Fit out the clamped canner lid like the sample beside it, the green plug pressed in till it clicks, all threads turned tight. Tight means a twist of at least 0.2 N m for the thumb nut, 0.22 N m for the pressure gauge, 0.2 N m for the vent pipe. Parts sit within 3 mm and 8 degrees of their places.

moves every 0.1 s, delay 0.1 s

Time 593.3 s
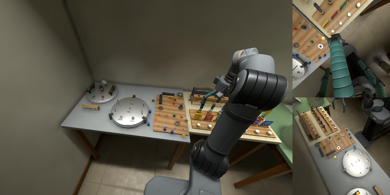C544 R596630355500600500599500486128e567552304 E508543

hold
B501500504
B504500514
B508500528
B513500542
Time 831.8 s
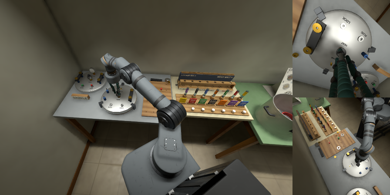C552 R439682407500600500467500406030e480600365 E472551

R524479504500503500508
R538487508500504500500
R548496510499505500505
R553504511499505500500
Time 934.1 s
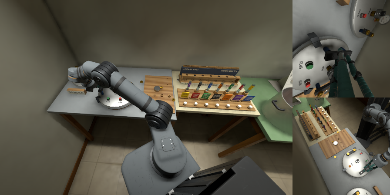C552 R411667408504583556416472547033e457585342 E472551

R502500500
R502500499
R501500498
R500500497
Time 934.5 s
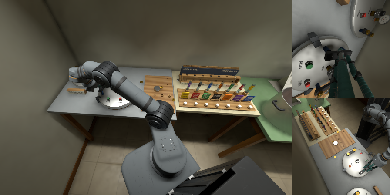C552 R411667407504583556416472547033e458585342 E472551

R499500497
R498500498
R497500498
R497500498
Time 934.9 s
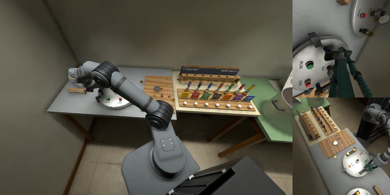C552 R411667407504583556416472547033e457585341 E472551

R497500499
R497500500
R497500501
R498500502
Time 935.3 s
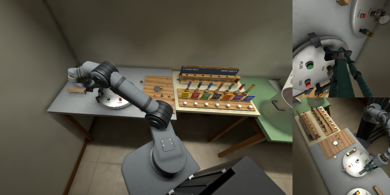C552 R410667408505583556416473547033e457585342 E472551

hold
R499500502
R500500501
R500500499
R500502499
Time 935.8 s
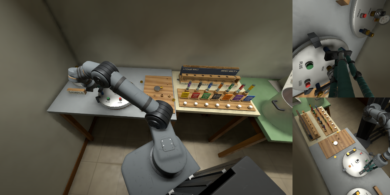C552 R411667408504583556416472547033e457585342 E472551

R500503499
hold
hold
R500495500
R500486500
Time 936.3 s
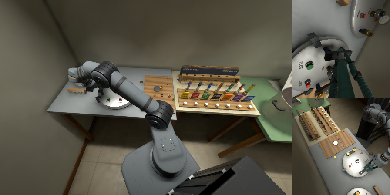C552 R411667407504583556416472547033e457585342 E472551

R500479500
R500477500
R500480500
R500484500
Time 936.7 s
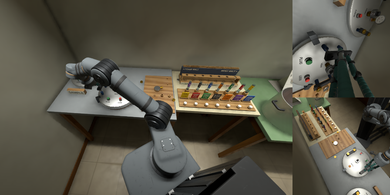C552 R411658407504583556416472547033e459580341 E472551

R500490501
hold
R500499500
hold
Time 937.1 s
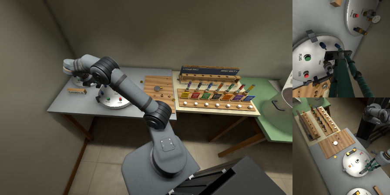C552 R411655408504583556416472547033e459579340 E472551

hold
R500509500
R501518500501500500500
R501520500
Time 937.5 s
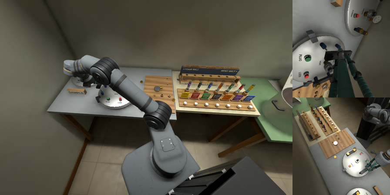C552 R411657407504583556416472547033e459580341 E472551

R500515500
R500508500
hold
hold
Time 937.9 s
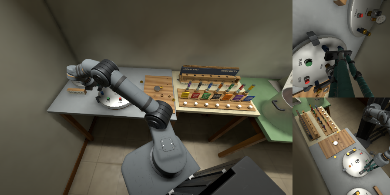C552 R411663408504582557416472547033e458582341 E472551

R501502500
R501504500
R500506500
R500506500
hold
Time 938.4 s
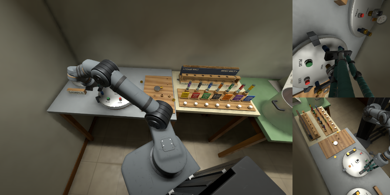C552 R411665407504582557416472547033e458583341 E472551

hold
hold
R500503500
R500506500e501506501
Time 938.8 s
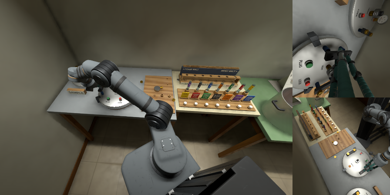C552 R411666408504582557416472547033e458584341 E472551

R500508500
R500507500
hold
R500501500
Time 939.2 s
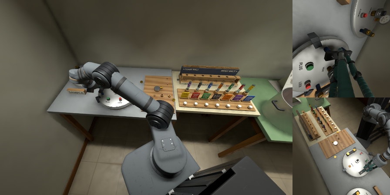C552 R411668407504582557416472547033e458586342 E472551

hold
hold
R500502500
R500504500
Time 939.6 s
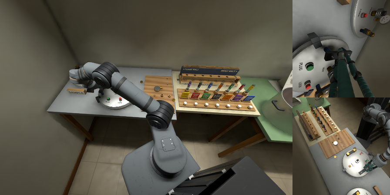C552 R411669408504582557416472547033e458586342 E472551

R500506500
R500506500
hold
R500502499
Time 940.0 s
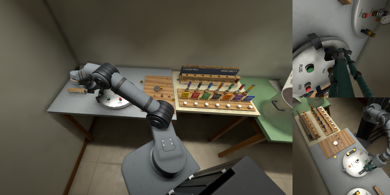C552 R411670408504582557416471547033e457587342 E472551

hold
hold
R500502500500500500512
hold
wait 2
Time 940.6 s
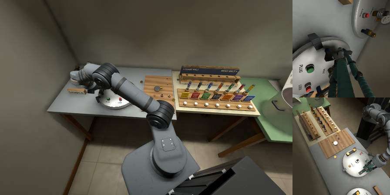C552 R411671408504582557416471547045e457587342 E472551

hold
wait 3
R500498499
R500492499e499493500
R500483500e499484500
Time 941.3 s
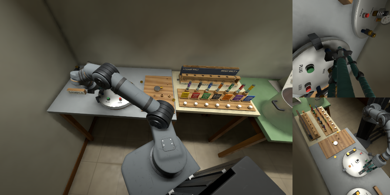C552 R411671408504582557416471547045e457587342 E472551

R500476501e500479500
R500480500e500482500
R500483500e499483501
R500481500e499481501
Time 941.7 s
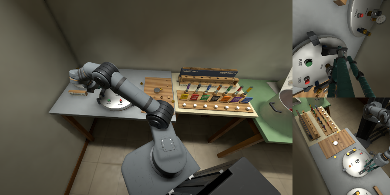C552 R411669408504582557416471547045e458586342 E472551

R500478500e500478500
R500480500e499480500
R500485500e499485501
Re499491501
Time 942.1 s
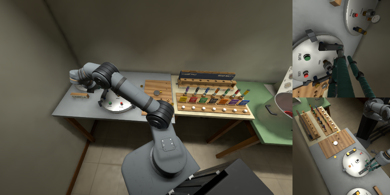C552 R411669408504582557416471547045e457586342 E472551

hold
hold
hold
hold
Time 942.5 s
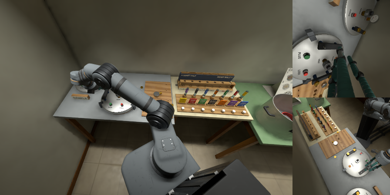C552 R411671408504582557416471547045e457587342 E472551

R509496504498502501500
R519495509496505502497
R534499516494507503500
R543505521494507503497
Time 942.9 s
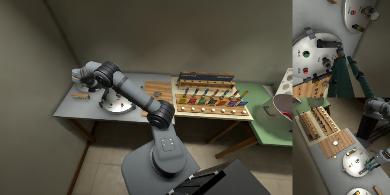C552 R415670409505584555418472550044e460585344 E472551

R550511524493508503500
R550514524493509503500
R550516523493509503500
R550517522492509503496
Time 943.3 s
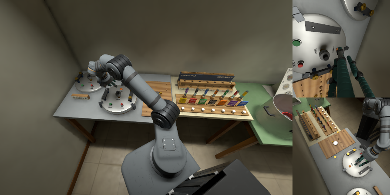C552 R437674420507589545427474564041e475583355 E472551

R549518523492510502500
R549519524493510502500e526513526
R548520523493510502500
R549520522493509502500
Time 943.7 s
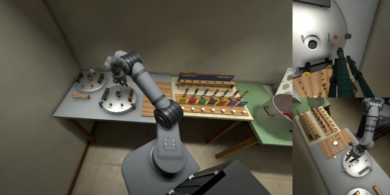C552 R459683430510594533438479576037e487588366 E472551

R547522522494509502500
R546524522494509501500
R541524520495509500500
R535523517495508500500
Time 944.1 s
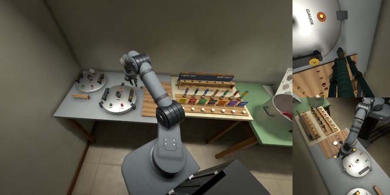C552 R479693439511597522450486585037e496597376 E472551

R522521511497505501500
R512517507499503500500
R504511503
R501505502500501500500
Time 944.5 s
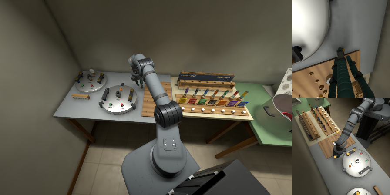C552 R487700443512598517456490589037e498605380 E472551

R500501501
R501500500500500500500
hold
hold
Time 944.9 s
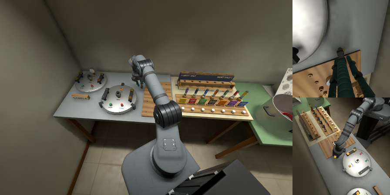C552 R487702443512598517457490590037e498606381 E472551

R500507502
R501514504
R501517505
R501515504
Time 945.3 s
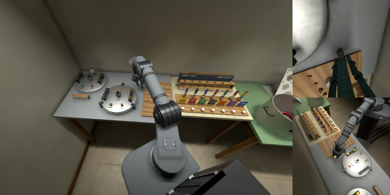C552 R488706444512598516456490589037e498611382 E472551

R502512503
R501509502
hold
hold
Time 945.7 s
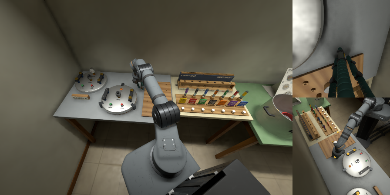C552 R488710445512598516456490590037e498615382 E472551

hold
R500500500500500500488
hold
hold
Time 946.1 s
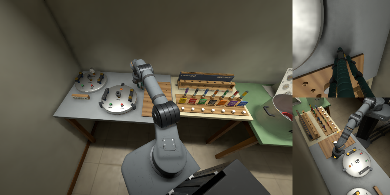C552 R488710446512598517456490589033e498615382 E472551

hold
R500500500500500500488
hold
hold
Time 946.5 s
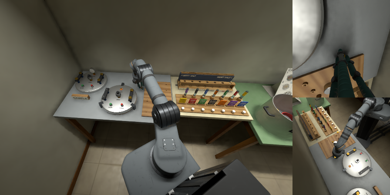C552 R488710446512598517456490589026e498615382 E472551

hold
hold
hold
hold
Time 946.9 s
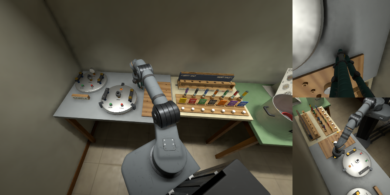C552 R488710446512598517456490589025e498615382 E472551

hold
R499489500500499500500
R496478499500497500500
R486472494500494500500
R473472489499491500500
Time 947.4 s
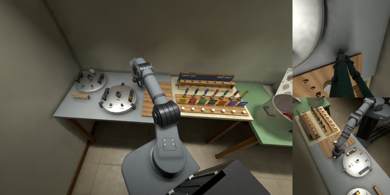C552 R487705445511598517454490588025e497608381 E472551

R461472486499489500500
R455473485499487500500
R452474484499486500500e477488487
R453476483499486500500
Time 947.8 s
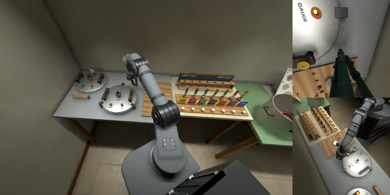C552 R470693440508598518439490579025e488600376 E472551

R452477483500486500500
R451478483500486501500
R450479483500486500500
R451480483500486500500
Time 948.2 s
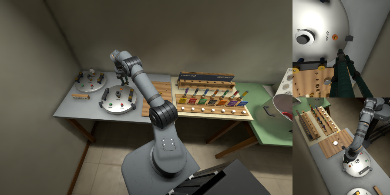C552 R452684433504598519426490566025e480596371 E472551

R450480484500486500500
R451482484500487500500
R452485484500487500500
R454488484501488500500
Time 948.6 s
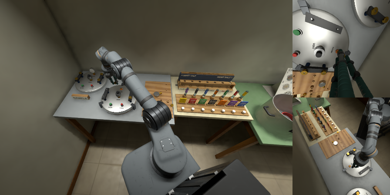C552 R430675426500598519414490550025e467597366 E472551

R461494487501489500500
R469501490501491500500
R482509495501494500500
R493513499
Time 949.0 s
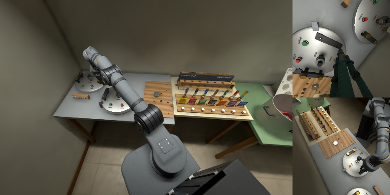C552 R412673420497598520406490534025e454605361 E472551

R501510501
R501504501
hold
hold
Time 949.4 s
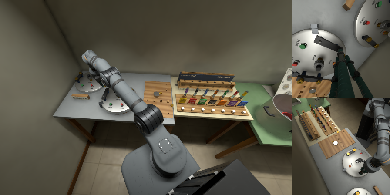C552 R412677420497598521406490533025e454605361 E472551

hold
hold
R500507499
R500514499
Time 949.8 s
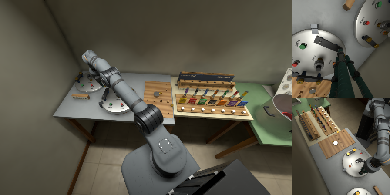C552 R412676420497598521406490533025e454605361 E472551

R499516500
R500513500
hold
R500501500
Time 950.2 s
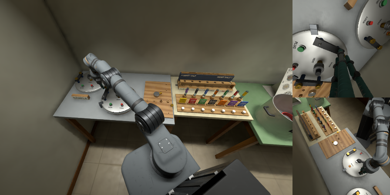C552 R412683419497598520406490533025e455607361 E472551

hold
hold
R499502500
R499503500
